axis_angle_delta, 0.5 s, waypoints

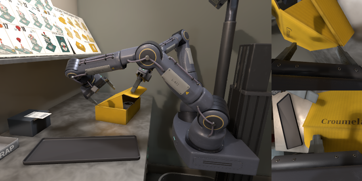R 403 36 166, 44 35 -82, 1 -92 -39, 0. L 553 52 136, -32 -68 -66, 71 28 -64, 110. Base. Camera 290 839 365, 12 -96 -24, -99 -13 3

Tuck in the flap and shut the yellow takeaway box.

right position: -1.2 1.4 1.0; rotation: -0.46 -0.89 -0.01 0.1
left position: -0.4 -1.0 -3.0; rotation: 0.08 0.55 0.83 1.8
base: 0.0 0.0 0.0
